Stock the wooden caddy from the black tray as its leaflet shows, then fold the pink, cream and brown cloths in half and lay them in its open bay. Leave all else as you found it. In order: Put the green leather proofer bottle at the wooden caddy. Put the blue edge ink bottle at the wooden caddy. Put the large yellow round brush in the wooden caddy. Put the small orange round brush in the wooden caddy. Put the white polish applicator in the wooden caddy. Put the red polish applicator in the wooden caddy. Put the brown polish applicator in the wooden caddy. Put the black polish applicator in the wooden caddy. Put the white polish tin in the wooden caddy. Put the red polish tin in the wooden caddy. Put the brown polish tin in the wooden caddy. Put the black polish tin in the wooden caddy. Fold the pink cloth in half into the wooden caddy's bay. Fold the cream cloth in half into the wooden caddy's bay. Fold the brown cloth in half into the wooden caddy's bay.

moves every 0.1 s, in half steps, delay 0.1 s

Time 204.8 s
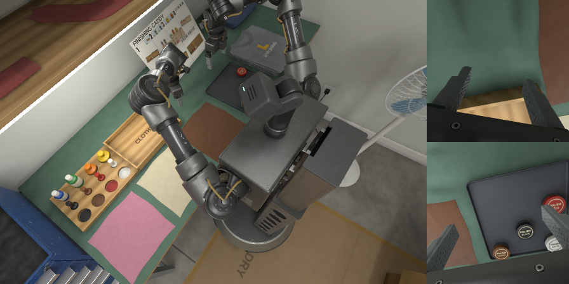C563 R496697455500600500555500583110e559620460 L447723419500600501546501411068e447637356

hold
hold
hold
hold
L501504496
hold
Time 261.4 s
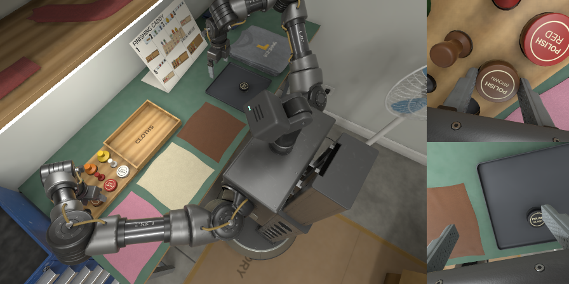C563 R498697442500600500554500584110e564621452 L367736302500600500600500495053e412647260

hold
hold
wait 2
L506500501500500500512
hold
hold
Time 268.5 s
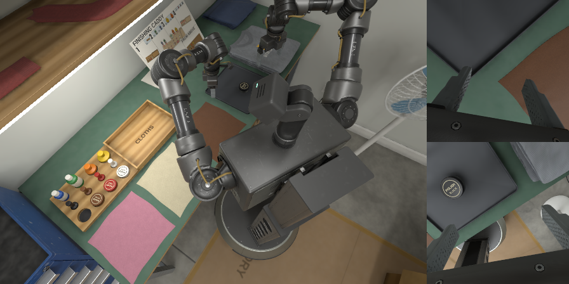C563 R565698454500600500587500549110e629625434 L497724436500600500495500400068e468636387

B500500431
R501500497 B500500437
B500500446
B500500454
R501502497 L499500498 B500500465
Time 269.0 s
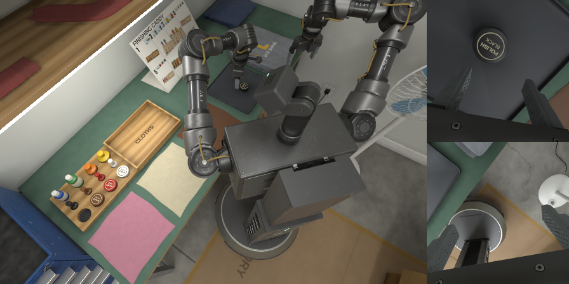C563 R597698449500600500596500528110e654625415 L527724446500600500473500404068e486636405

B500500477
R499502498 B500500488
Re450468504 L499502498
R500502500
hold
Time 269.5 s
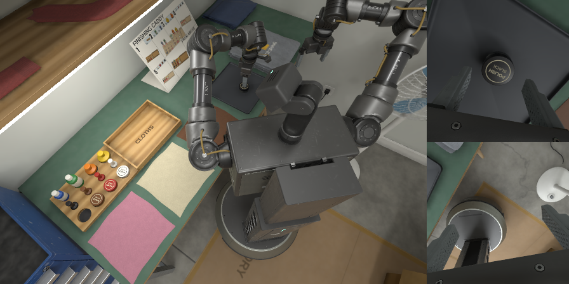C563 R602698447500600500597500524110e657622409 L532724447500600500468500405068e490636408

hold
hold
R502502496 L502512499
L497522499
R501502497 L494532499
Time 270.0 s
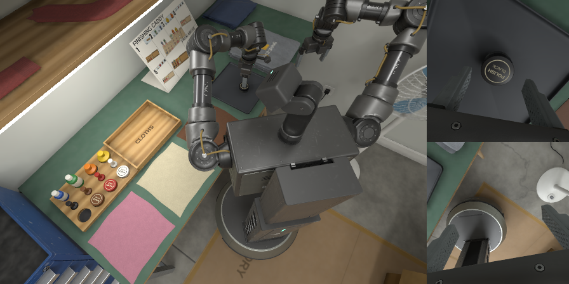C563 R602698446500600500597500524110e657622409 L532726447500600500468500405068e490637408

L496536500500502500500
L497538499
L499538498
L502534499
L503528498
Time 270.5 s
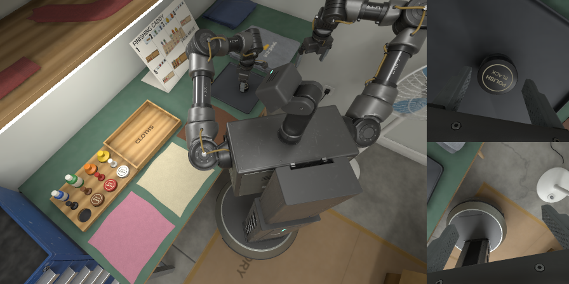C563 R602698447500600500597500524110e657622409 L530735447500600500468500405068e489642410

R505502497e469520530 L504518500
hold
hold
L503500498
hold
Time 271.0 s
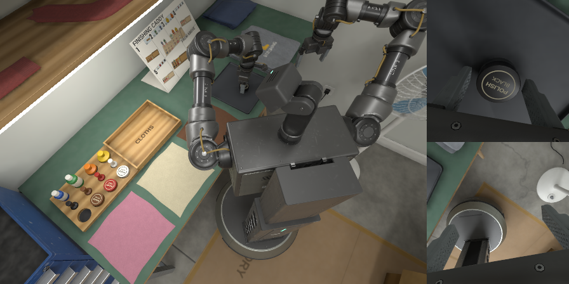C563 R602698447500600500597500524110e658626411 L531737447500600500467500405068e489644411

Re450460499 L501500497500500500494
hold
L501500497500500500494
R503502498 L502502499500500500494
L504502500500500500494
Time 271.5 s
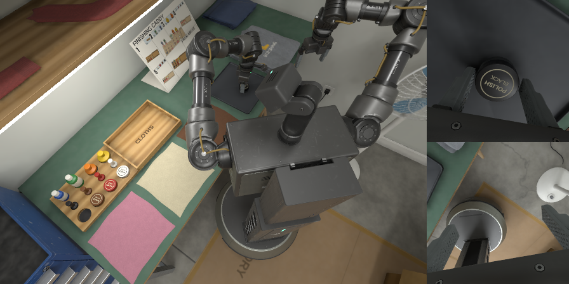C563 R602698446500600500597500524110e657622409 L530737447500600500467500405056e489644411

L503502498500500500494
hold
L502502499501500502494
hold
hold
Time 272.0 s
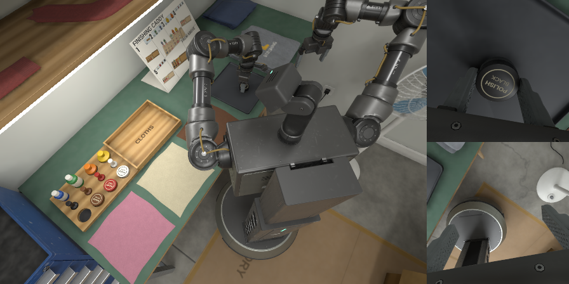C563 R602698447500600500597500524110e657622409 L531737447500600500467500405053e489644411

L502490499500500500500
L502478499
L499462498
L494452499500498500500
L487450501500488500500
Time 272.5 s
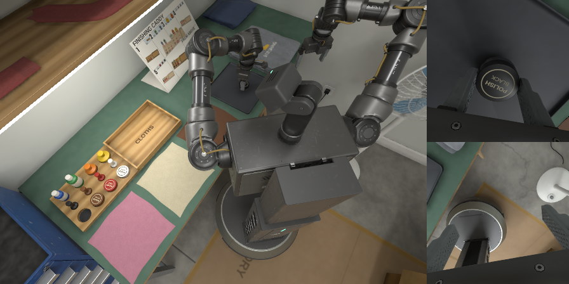C563 R602698447500600500597500524110e657622409 L529729447500600500468500405053e488640409

L478454502500480500500
L476466504500480500500
L482476502500484500500
L490488499
hold
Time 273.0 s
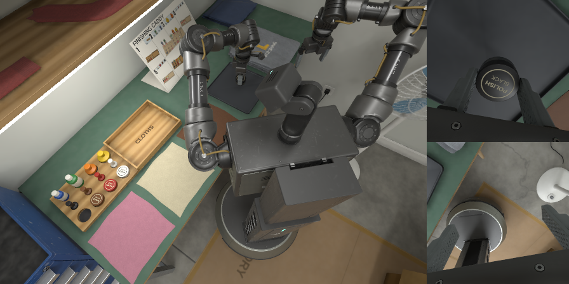C563 R602698447500600500597500524110e657622409 L525722448500600500481500402053e484635407

hold
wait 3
L504500500
hold
L504500500
hold
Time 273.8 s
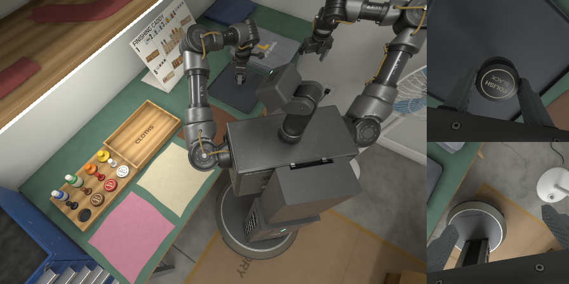C563 R602698447500600500597500524110e657622409 L525722448500600500481500402053e484635407

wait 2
B500500502
B500500510
B500500522
Re466522533 L499500498 B500500534
B500500544
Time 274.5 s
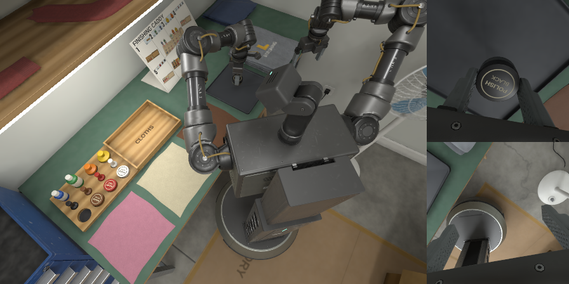C563 R594697449500600500595500530110e652624416 L517722446500600500487500401053e478635403

R499504498 L499502498 B500500553
B500500561
L500500496 B500500567
B500500572
B500500577
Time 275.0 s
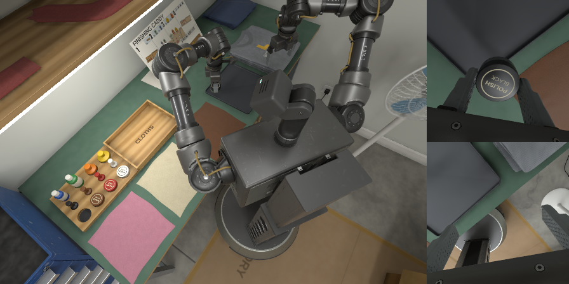C563 R560698454500600500586500552110e624626437 L486722433500600500511500401053e459635382

R504502499501498502500 B500500578
B500500578
B500500575
B500500571
B500500565
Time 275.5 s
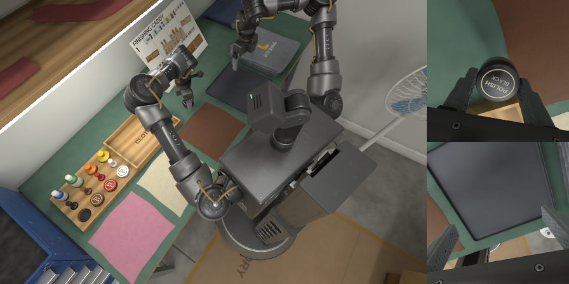C563 R516698448500600500565500576110e587626452 L452722405500600500541500409053e443635351

B500500558
B500500550
R506502501500502500500 B500500541
L504500503 B500500531
R504500501 L504500503 B500500519
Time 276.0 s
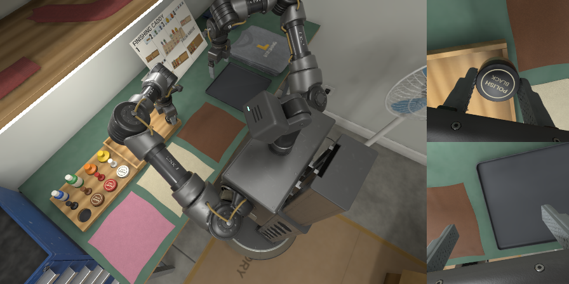C563 R496698441500600500553500585110e561626455 L439722389500600500555500416053e438635330

R502498498
Re474464468
hold
hold
R504502499500500500500 L504500499
